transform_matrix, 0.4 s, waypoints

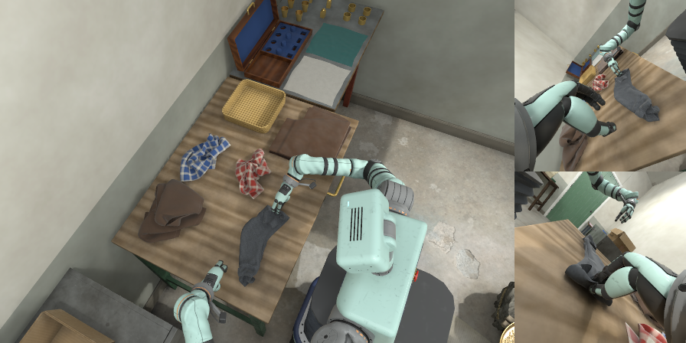R 439 -162 823, 10 43 -90, 19 88 44, 0, tips 13 32 105, 19 43 106, 4 43 106. L 469 188 992, 3 -20 -98, -16 97 -20, 36, tips 13 -15 105, 18 -64 105, 3 -64 105. Base. Camera 185 371 2148, 26 -43 -86, -89 -45 -5
right matrix: -0.977 0.192 0.096 0.439 0.215 0.876 0.432 -0.162 -0.001 0.442 -0.897 0.823; gripper: 0.000; thumb: 0.013 0.032 0.105; index: 0.019 0.043 0.106; middle: 0.004 0.043 0.106
left matrix: -0.986 -0.163 0.035 0.469 -0.167 0.965 -0.201 0.188 -0.001 -0.204 -0.979 0.992; gripper: 0.036; thumb: 0.013 -0.015 0.105; index: 0.018 -0.064 0.105; middle: 0.003 -0.064 0.105
base: 0.000 0.000 0.000

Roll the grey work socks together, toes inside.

right matrix: -0.977 0.192 0.094 0.440 0.214 0.877 0.430 -0.161 0.000 0.441 -0.898 0.822; thumb: 0.017 0.066 0.087; index: 0.015 0.019 0.092; middle: 0.004 0.030 0.098
left matrix: -0.986 -0.163 0.035 0.470 -0.167 0.965 -0.201 0.188 -0.001 -0.204 -0.979 0.992; gripper: 0.035; thumb: 0.012 -0.016 0.105; index: 0.017 -0.064 0.105; middle: 0.003 -0.063 0.105
